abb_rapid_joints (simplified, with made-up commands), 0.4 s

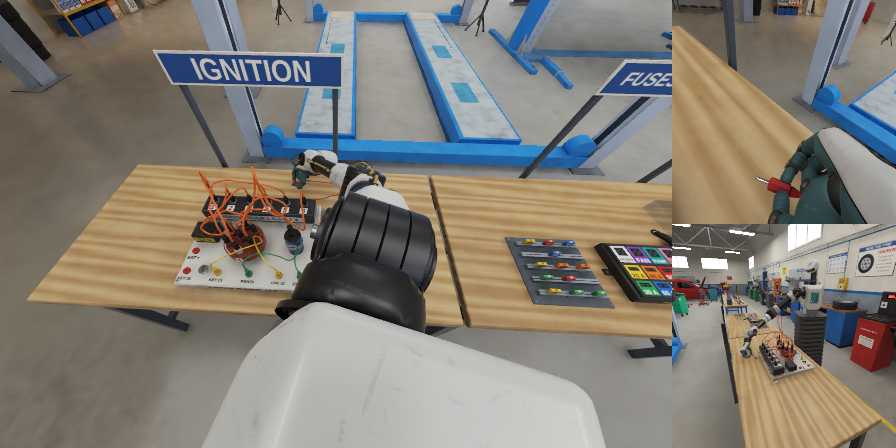R joints 8 53 46 85 -32 1, 385 -681 35, 33 31 -89, 69 -72 0, 2, tips 18 33 107, 18 55 109, 6 45 63, -10 42 56, -22 41 51. Torso joints 444. Base. Head -73 55. Camera 11 -76 736, 17 -54 -82, -95 -30 0
MoveAbsJ [7.6,53.3,45.9,85.0,-31.8,0.5], v10, fine, tool0;
g_MoveTo 1.9;
Set_thumb [17.7,33.2,106.7];
Set_index [18.4,55.4,109.0];
Set_middle [6.1,44.8,62.7];
Set_ring [-9.7,41.8,56.2];
Set_little [-21.9,41.5,50.8];
Set_torso [444.0];
Set_base [0.0,0.0,0.0];
Set_head [-72.6,55.1];

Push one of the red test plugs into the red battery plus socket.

MoveAbsJ [19.9,57.3,43.6,80.3,-46.5,-5.8], v300, fine, tool0;
g_MoveTo 0.0;
Set_thumb [17.9,36.3,104.6];
Set_index [19.9,46.3,104.0];
Set_middle [6.1,44.9,62.9];
Set_ring [-10.7,43.0,55.4];
Set_little [-21.3,40.9,51.3];
Set_base [-0.1,0.1,0.0];
